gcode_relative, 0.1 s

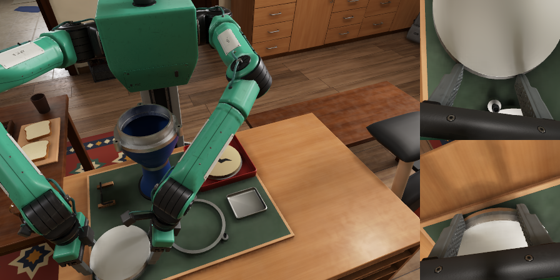R 702 -247 40, 1 9 -100, -100 7 0, 67. L 711 -85 35, -2 -39 -92, -100 6 0, 67. Base. Camera 1113 7 753, -72 14 -68, 23 97 -4

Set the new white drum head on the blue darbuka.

T1 G91 G1 X-0.1 Y-0.1 Z4.9 A0.0 B0.0 C0.0 S67.1
T2 G91 G1 X0.0 Y0.0 Z4.8 A0.0 B0.0 C0.0 S67.2
